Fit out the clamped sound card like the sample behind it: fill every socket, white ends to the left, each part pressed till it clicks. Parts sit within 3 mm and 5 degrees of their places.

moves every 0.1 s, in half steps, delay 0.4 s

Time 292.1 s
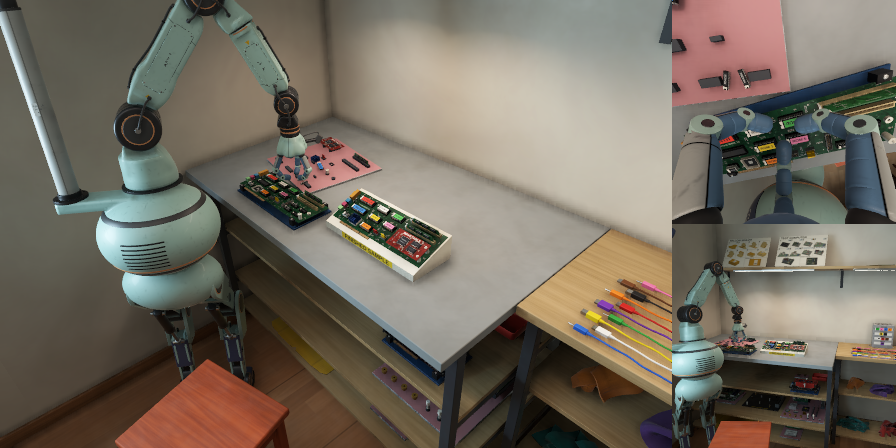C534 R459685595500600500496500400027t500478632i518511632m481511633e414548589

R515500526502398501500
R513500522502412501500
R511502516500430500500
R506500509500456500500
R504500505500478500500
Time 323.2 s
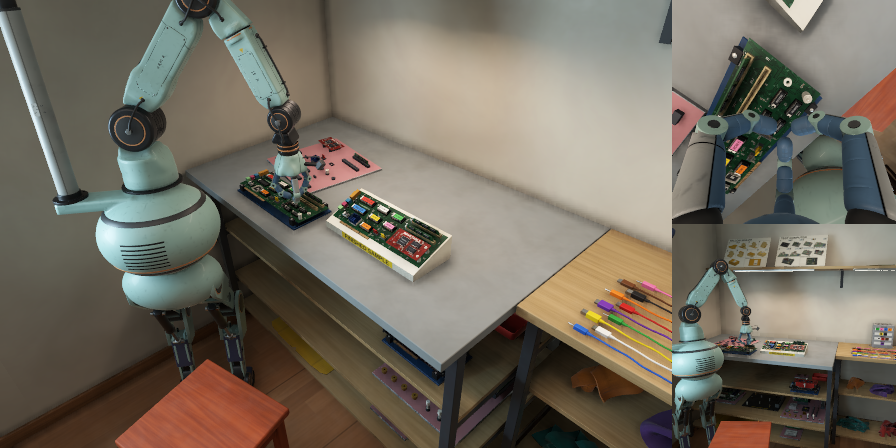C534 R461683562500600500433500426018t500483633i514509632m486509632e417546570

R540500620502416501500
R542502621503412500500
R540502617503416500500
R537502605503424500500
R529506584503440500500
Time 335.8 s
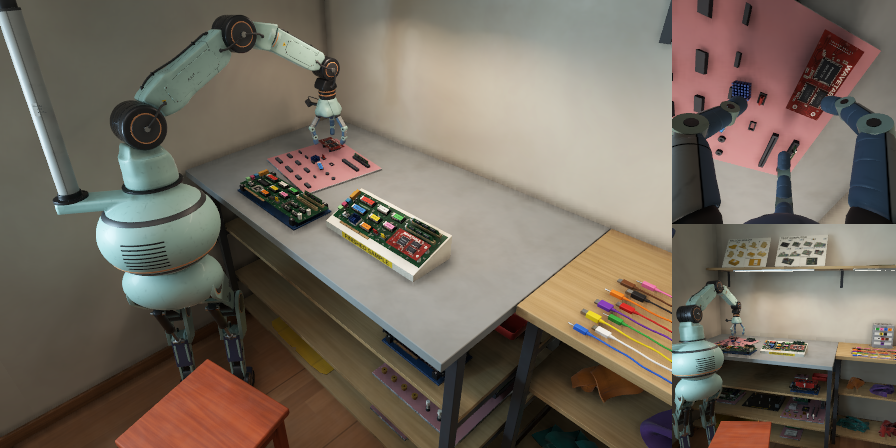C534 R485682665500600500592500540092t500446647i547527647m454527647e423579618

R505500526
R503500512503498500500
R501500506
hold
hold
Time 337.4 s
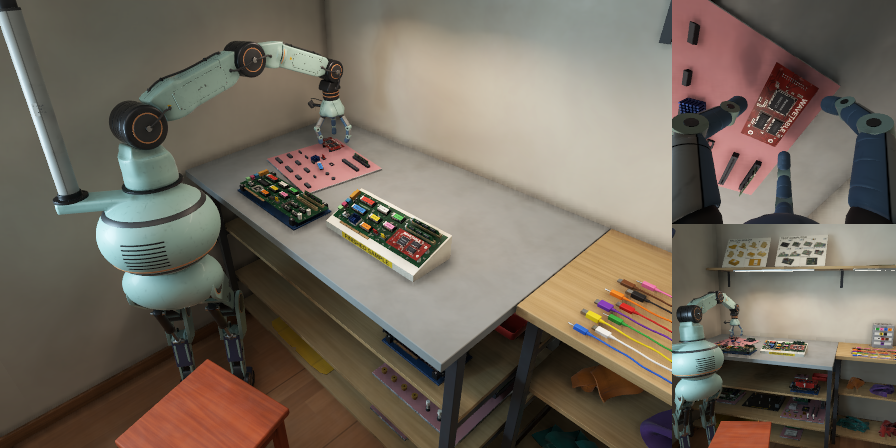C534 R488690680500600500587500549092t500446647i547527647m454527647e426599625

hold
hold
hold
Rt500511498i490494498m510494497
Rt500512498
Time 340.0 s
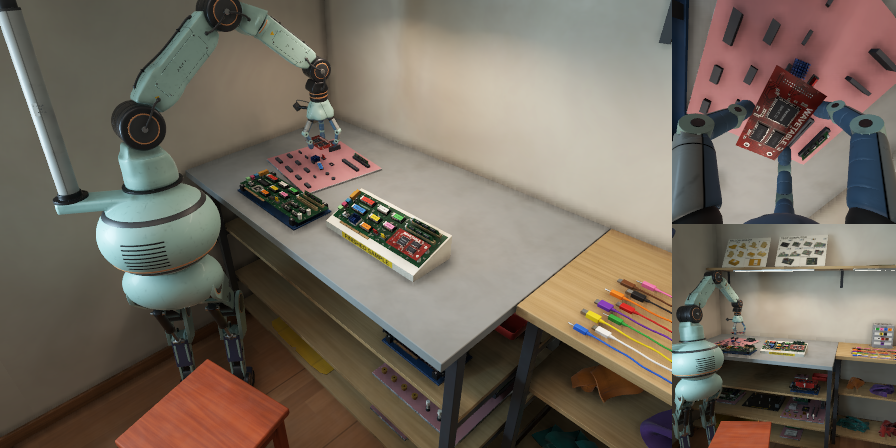C534 R478676639501600501584499555072t500455647i537523646m463522647e418562607

R469500367497494500500
R470500370497494500500
R470504370499494502500
R473508375499496502500
R477510390497496500500
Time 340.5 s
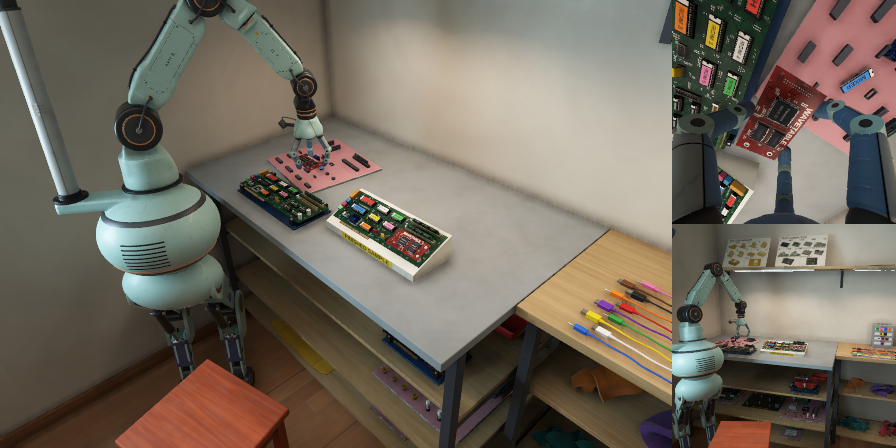C534 R470676603501600501580499560072t500455647i537523646m463522647e414549591

R482510414497496500500
R489510447
R495508476
R499504492
R500502497
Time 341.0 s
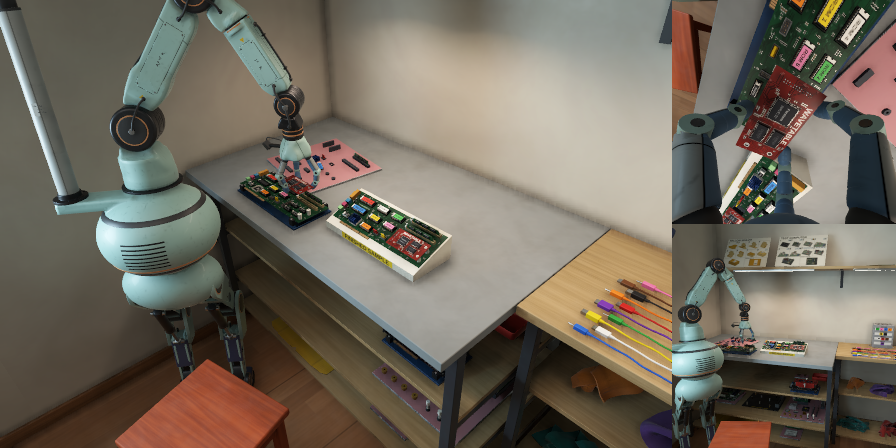C534 R463678570501600501577499564072t500455647i537523646m463522647e413544576

hold
hold
hold
R500508500499500502500
R501518498
R503528500
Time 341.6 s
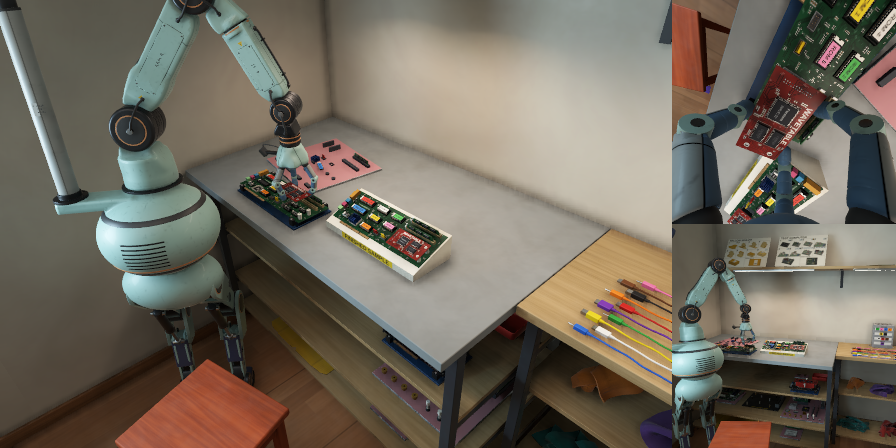C534 R462679564500600500577500564072t500455647i537523646m463522647e414544572

R502532501499500502500
R500530500
R500526500499502502500
R500520500
R500514500
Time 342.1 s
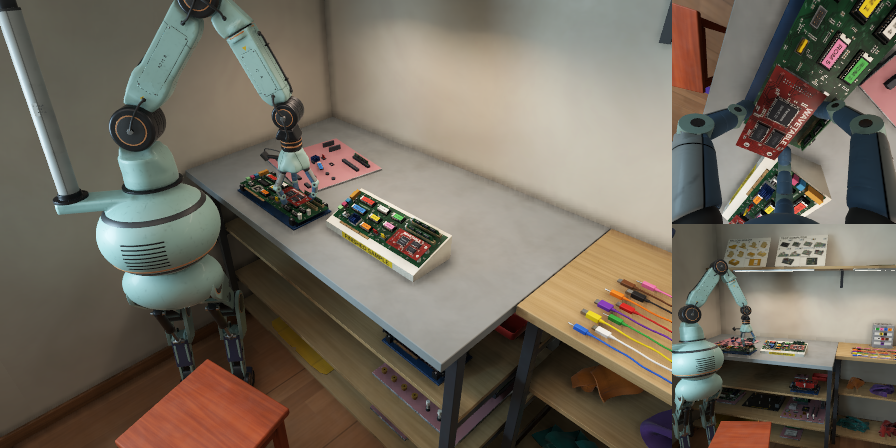C534 R462684564499600499577501564072t500455647i537523646m463522647e417546573

R500510500
R500510500
R500508500
R500504500
R500502500
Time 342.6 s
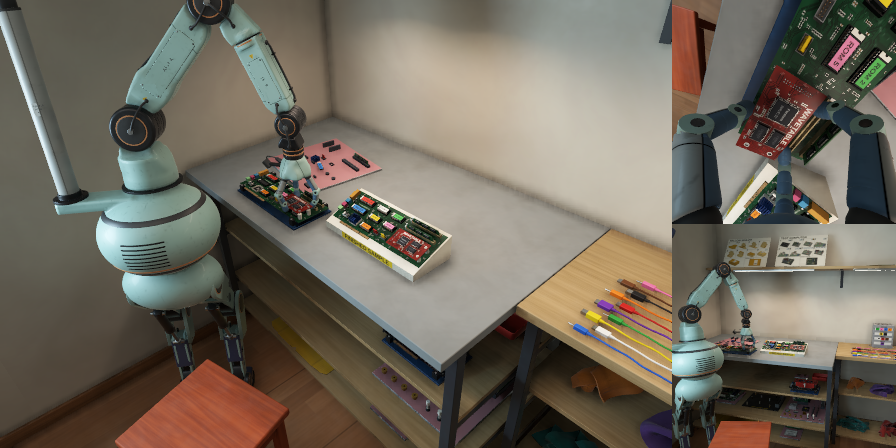C534 R462690564498600499577502563072t500455647i537523646m463522647e422550573

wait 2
Rt500503500i499498500
Rt500501500i502500500m499500500
Rt500496500i506503500m494502500
Rt500492500i509505500m491504500
Rm491504500
Ri506504500m493505500
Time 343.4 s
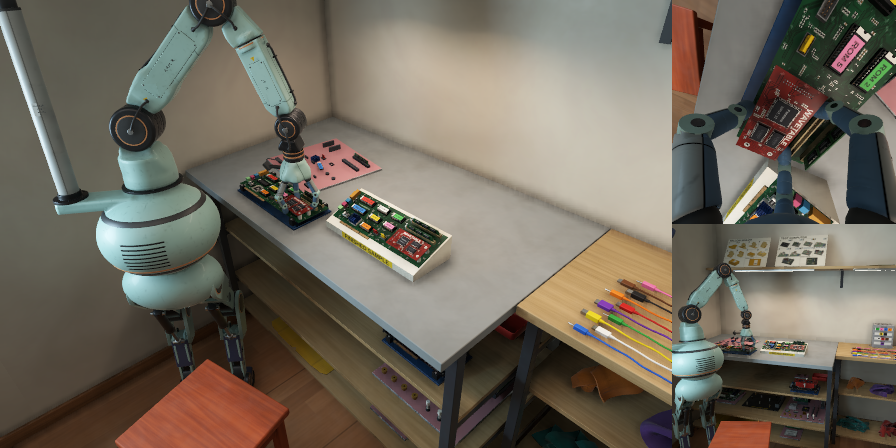C534 R462691564498600499577502563071t500455647i536522646m464522647e423551573

Ri505504500m494504500
R502500501i505504500m495504500
Rm496504500
Ri504505500m497504500
Rm498504500
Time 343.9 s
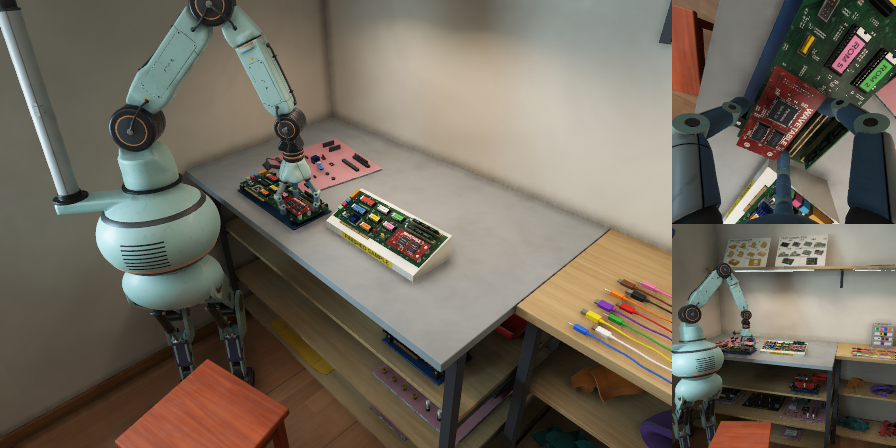C534 R462691564498600499577502563087t500447647i544524646m455525647e423551573

hold
Rm500503500
Ri503506501
R502500501m501502500
R502496501i503507500m502502500
R502492501
R502488501m502500500
R502482501m501498500
R500476500501500498500i499499500m501497500
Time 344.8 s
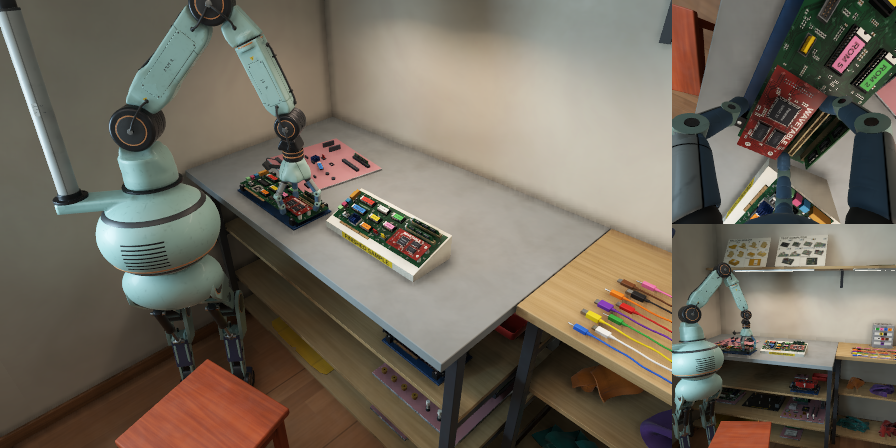C534 R462691564498600499577502563091t500447647i546525647m452528647e423551573

R500476500i498496500
R498480499501500498500
R500488500
R500494500
Ri499499500
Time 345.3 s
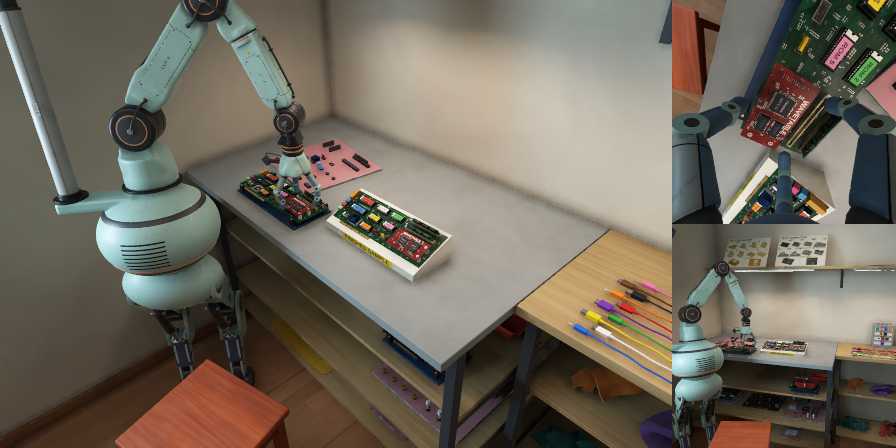C534 R462686564499600499577501563093t500447647i548530647m454527647e420548573

hold
hold
R492502494t500503500i496497500m505497500
R484502488t500514499i483490498m518490498
R476502482503500500500t500506500i492496500m507496500
R470504477t500498500i503502500m497502500
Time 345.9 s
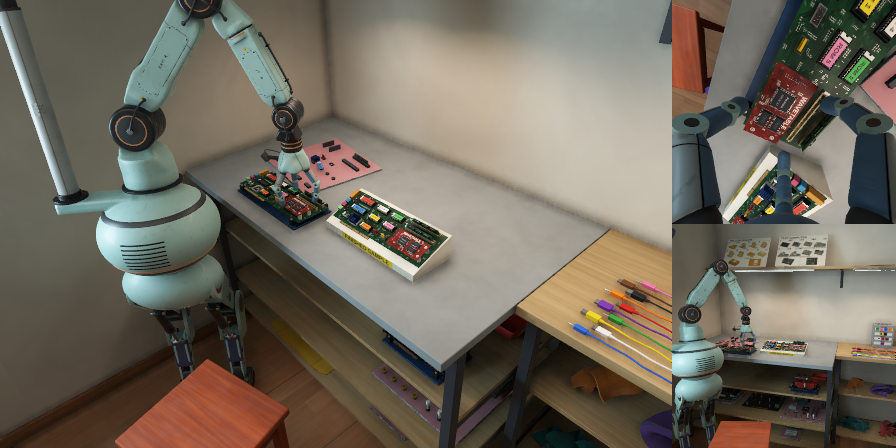C534 R462683564500600500577500563090t500447647i546527647m454527647e417546573

R473502480
R480502487
R490508493
R497516498
R500516500
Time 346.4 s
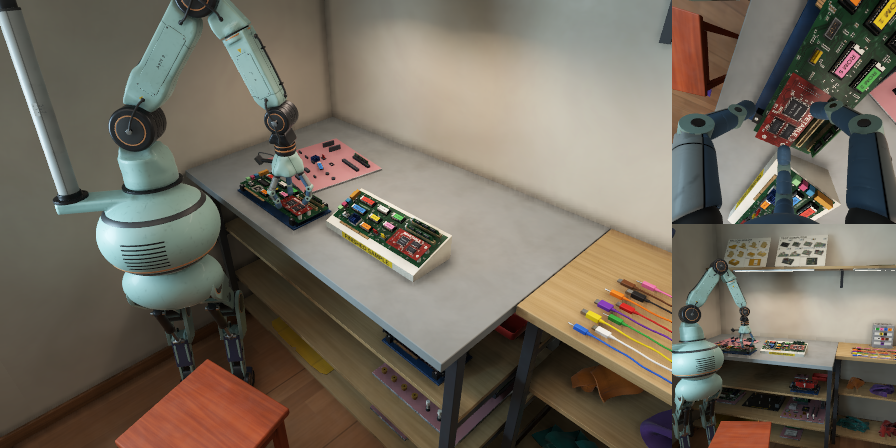C534 R457684560500600501577499563072t500454647i537522646m463522646e416545570

R500510500
R500506500
R500506500
R500510500
R500516500m499501501
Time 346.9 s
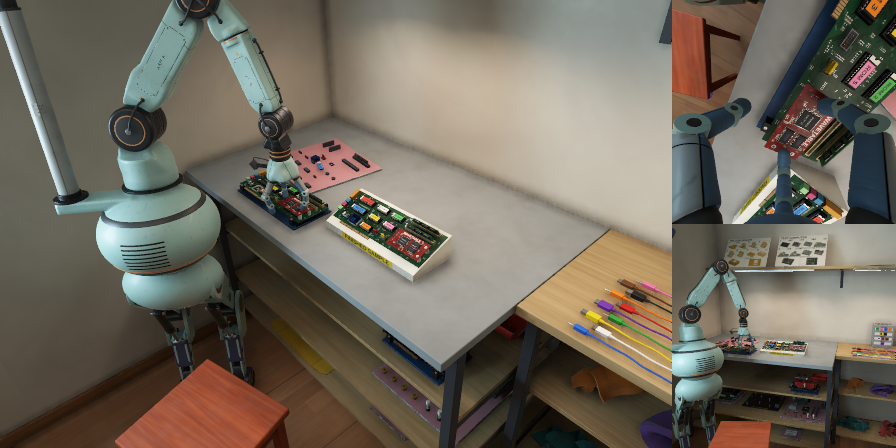C534 R454687559500600501577500563083t500450647i543525646m457525646e417546569

R500522500
R500526500
R500526500498500503500i499501502m498502502
hold
hold
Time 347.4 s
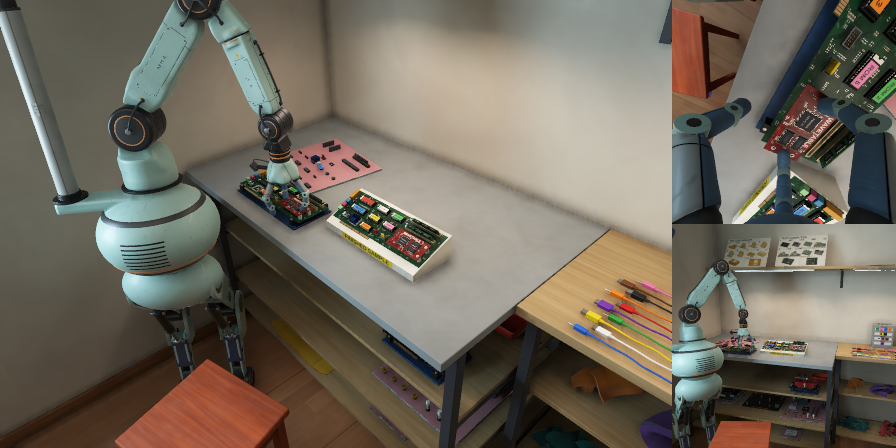C534 R455688559501600501577499563083t500450647i544525646m458524646e418546569

R498512499t500506500i494498502m509496494
R498502499t500512493i488495495m515492488
R500492500t500512491i489494494m514492488
R499482502t500511489i489494490m511494493
R499476502t500511492i490494491m509495498
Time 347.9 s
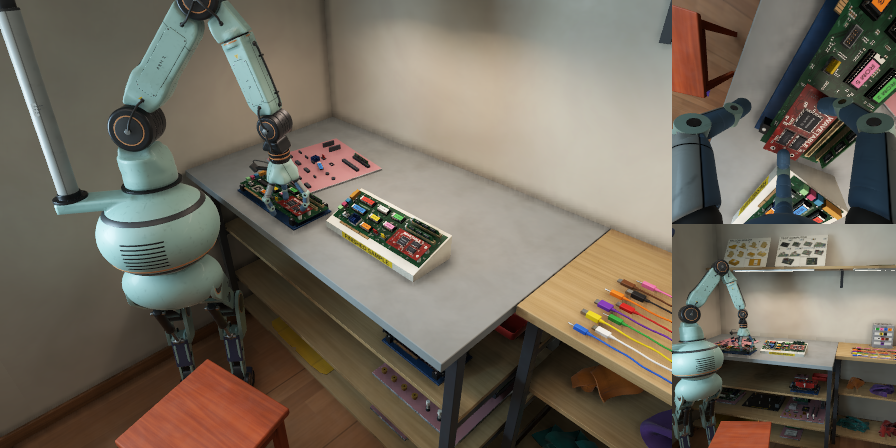C534 R455688559502600501577497563083t500450647i544524645m458524645e418547569

R502478504i490494493m509495499
R514486518t500505498i491495497m510494499
R528496536t500503499i490494499m505497499
R546502562500504500500t500504500i493496500m504497500
R563502587500506500500t500506500
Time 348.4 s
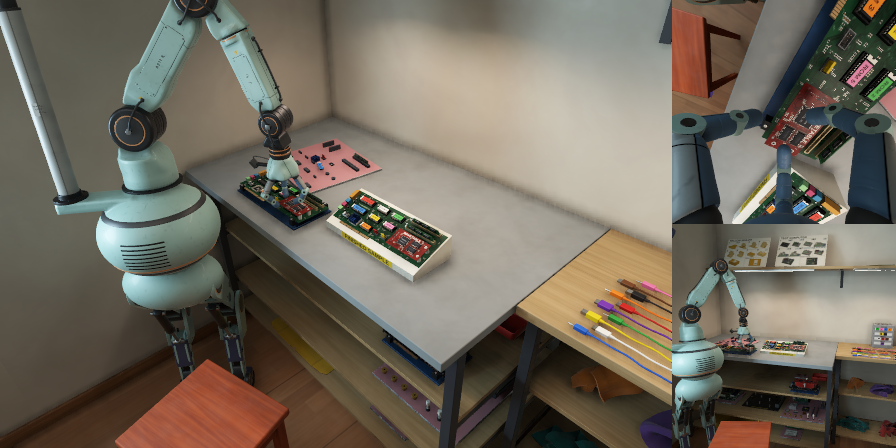C534 R454685559500600500577500563046t500468635i529517636m476514633e416545569

R575500603500506500500t500506500i496498500
R577500607500506500500t500505500m501500500
R577500607501506498500t500505500
R580500610503506500500t500500499i499499499m501500499
R580500610503506500500t500503498i495497497m505497497
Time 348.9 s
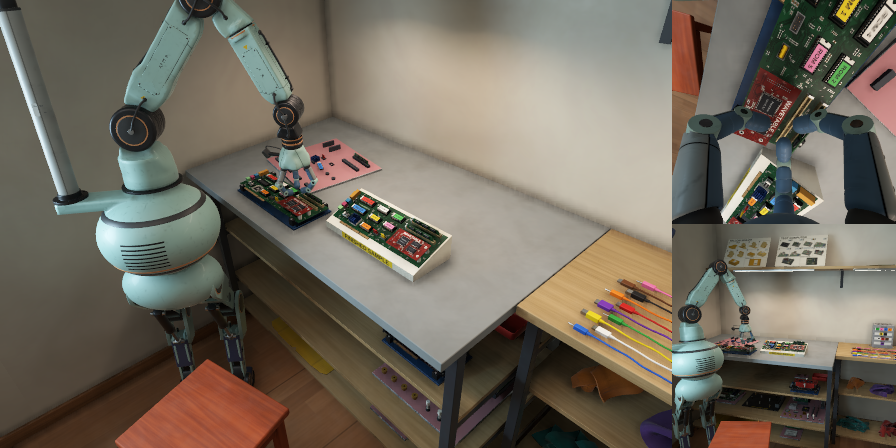C534 R464683572500600500579500562024t500476633i516510633m485508633e417547577

R580502610501506498500t500500499i500500499m501500500
R579502609501506498500t500503499i497498498m503498498
R579500609501506498500t500501501i502501501m498501501
R580502607501506498500t500501501
R578506603501506498500
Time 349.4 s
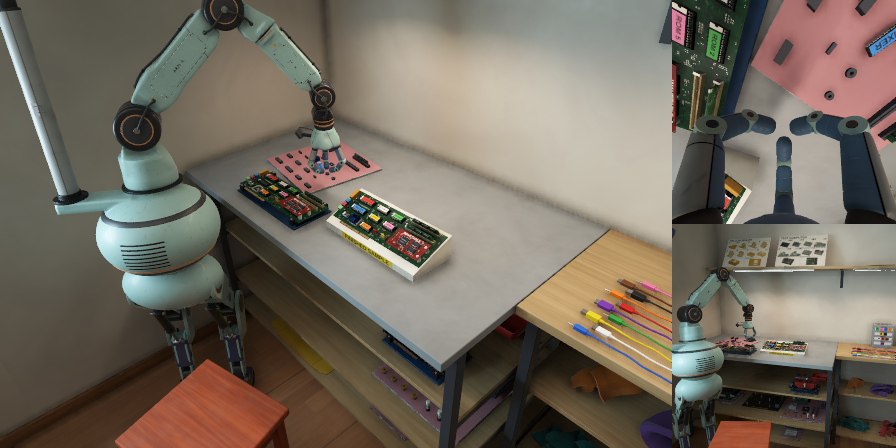C534 R486683602499600500582501557016t500482632i513507632m487507632e425559590

R567506590504504498500
R553506572504504498500
R535506544
R517506520
R507502508
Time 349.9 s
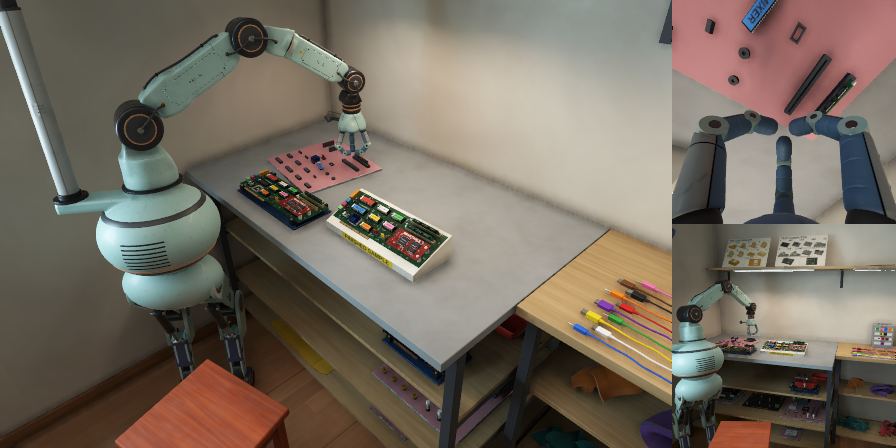C534 R507683632499600499585501552015t500484632i513507632m487508632e435581602

hold
hold
R499510502
R494520505
R490530507
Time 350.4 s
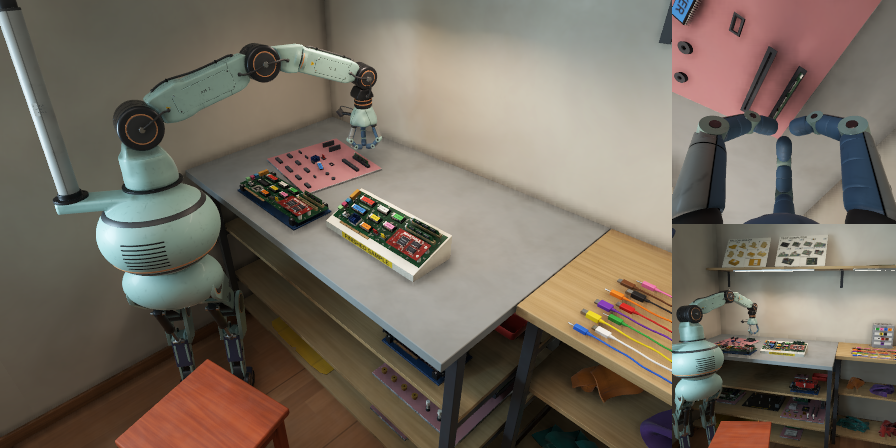C534 R515685643500600500586500550015t500484632i513508632m487508632e440597606

R490534507
R491538506
R494536505
R498526503
R499516502
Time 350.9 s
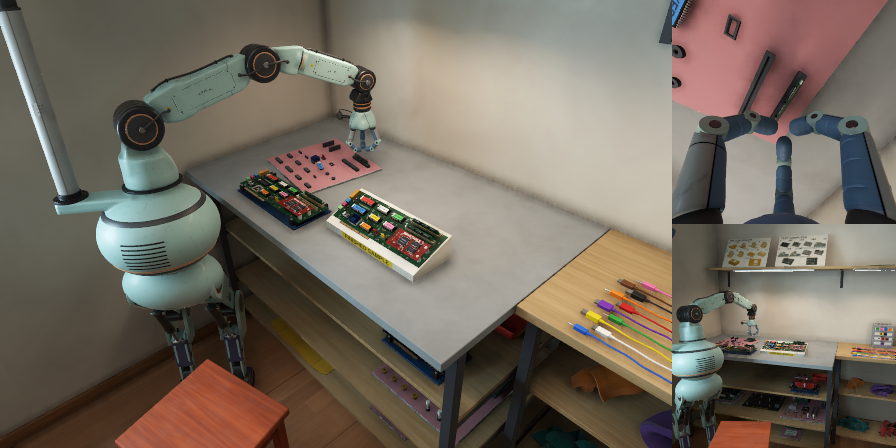C534 R514688644500600501586500550015t500484632i513508632m487508632e440598607

R498512499
R500508500
hold
hold
hold
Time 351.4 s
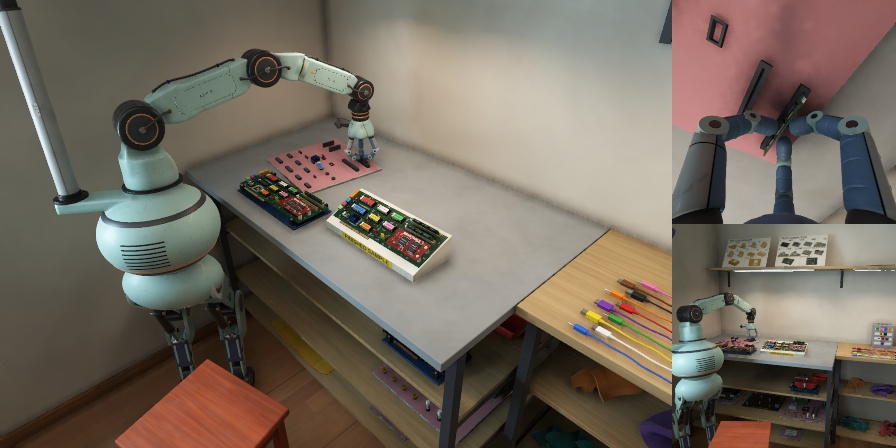C534 R512696645500600501586500550015t500484632i513508632m487508632e440602608

Rt500505500i496498500m504498500
hold
Rt500505500m504498500
Rt500502500i496498500m504498500
Rt500499500i496497500m504497500
Ri496497500m499500500
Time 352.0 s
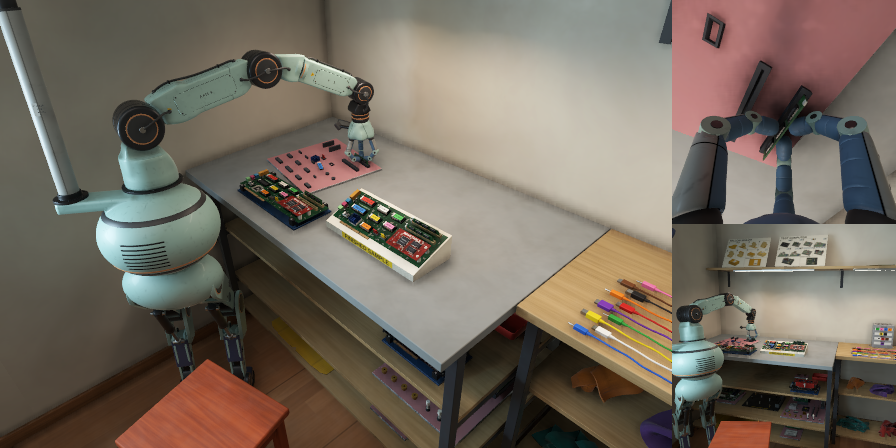C534 R512697645500600501586500550011t500486633i512507632m488507632e440602608

Ri496497500
Rt500502499i499499499m502499499
Rt500505497i497498496m506496497
Ri496497495m507496496
hold
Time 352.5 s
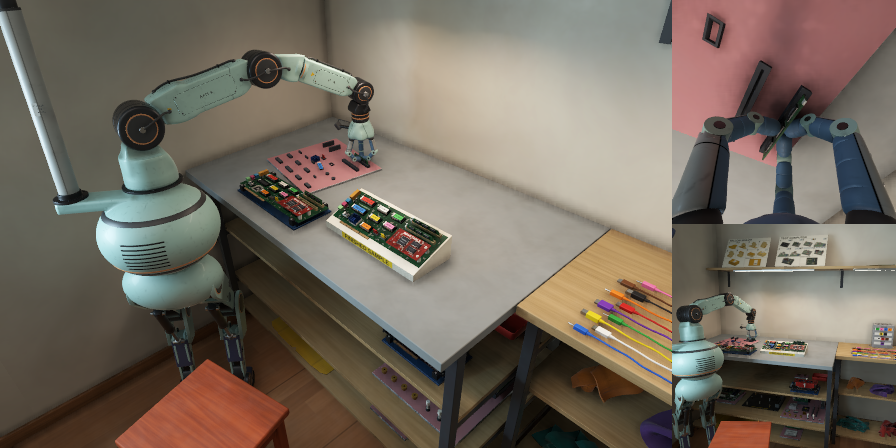C534 R512697645500600501586500550005t500487633i507504633m491505633e440602608

Rt500504498
hold
hold
R498484499
R498466499
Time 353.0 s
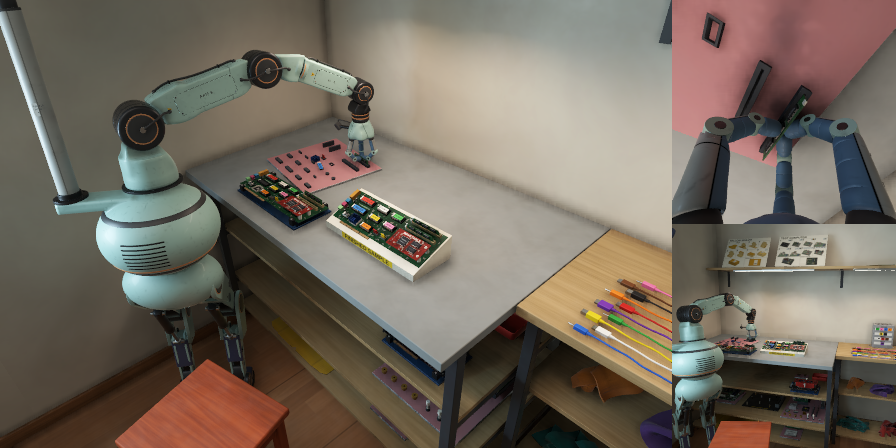C534 R512697645500600501586500550003t500488632i507505632m493504632e440602608

R498448499
R498434496
R492432481499498502500
R482442464
R468462436500496500500
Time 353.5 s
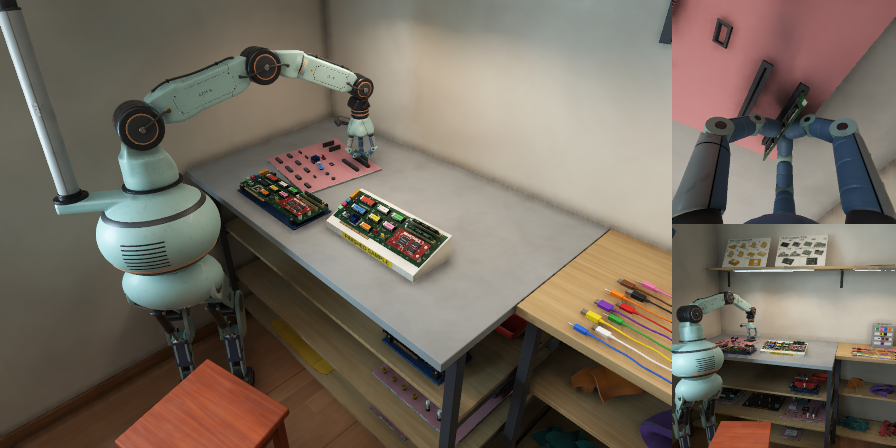C534 R512692645500600501586499550002t500488632i507505632m494505632e440600608

R456482412500494500500
R447494398499494502500
R444498391499494502500
R444500391499492502500
R443500390499492502500
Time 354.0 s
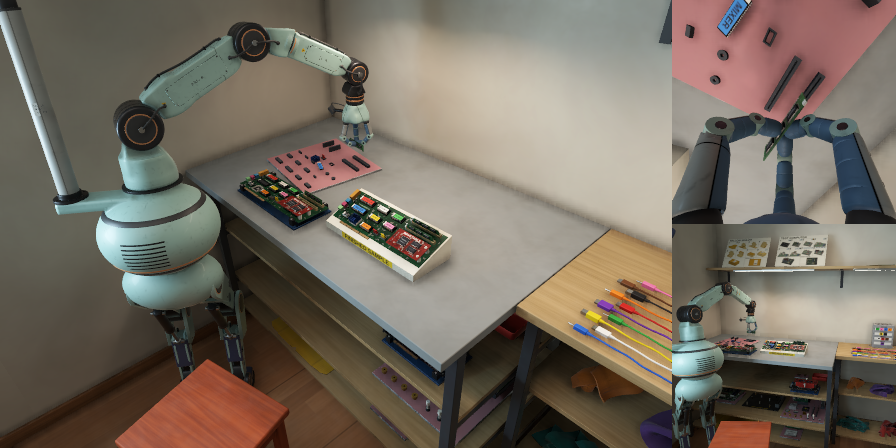C534 R507678634500600501585499553002t500488632i507505632m494505632e435582604

R444500391499494502500
R444500391499494502500
R445500394499492502500
R448502396497492500500
R454506408
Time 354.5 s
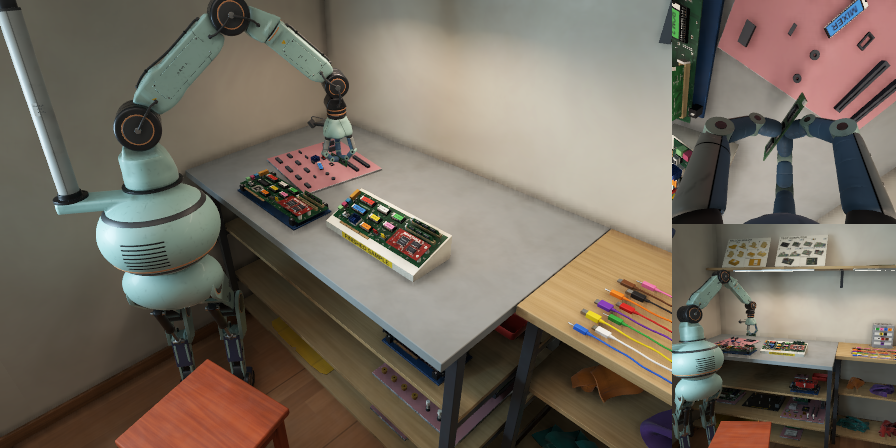C534 R492678605500600501581499558002t500488632i507505632m494505632e427561592

R463508430499496502500
R477508458
R490508480
R497504490
R500502497
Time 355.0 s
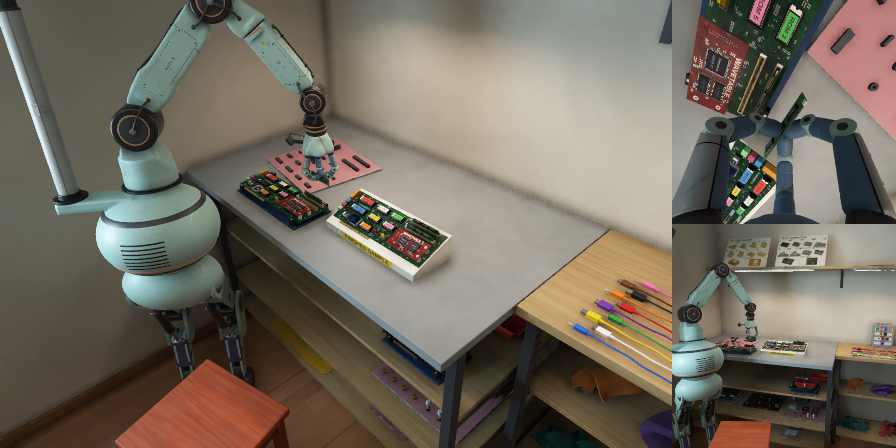C534 R478679578500600500578499562002t500488632i507505632m494505632e421551579

hold
hold
R500500500
hold
R498502499
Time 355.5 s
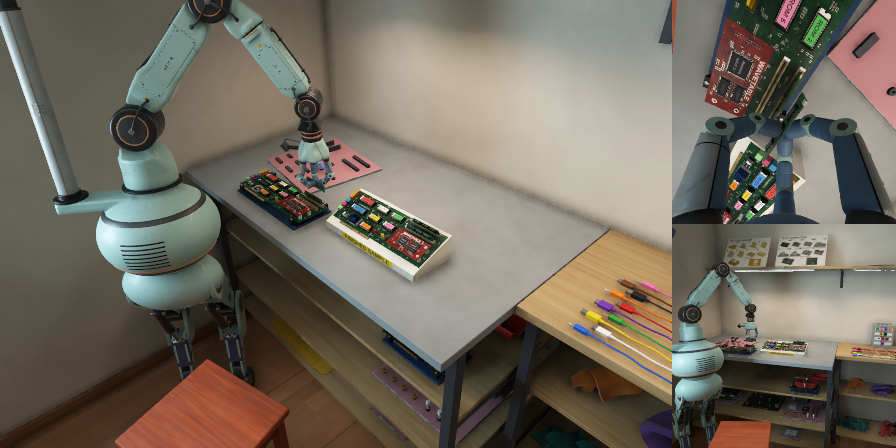C534 R476680573500600500577500563002t500488632i507505632m494505632e421550576

R490510497501500498500
R482518494
R473524492502500497500
R470530490502500497500
R476530492502500497500
R484526495502500497500
R491520498
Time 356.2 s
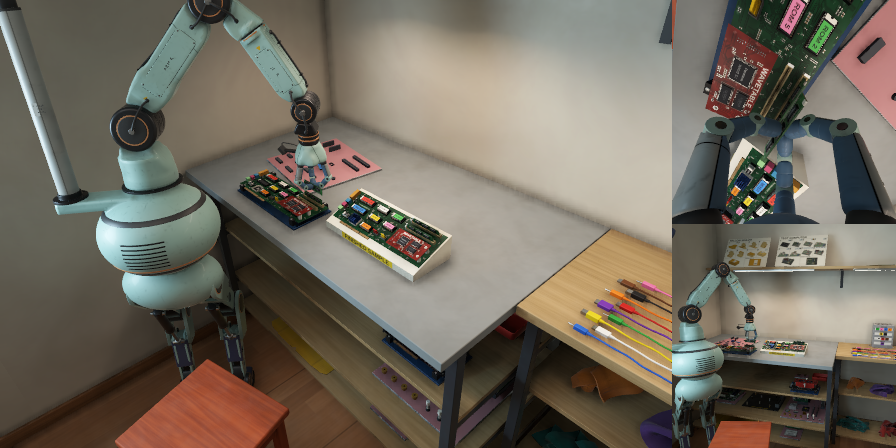C534 R473683572501600501577499563002t500488632i507505632m494505632e421550576

R496514499501500498500
R500510500
R500508500
R500508500
R500506500
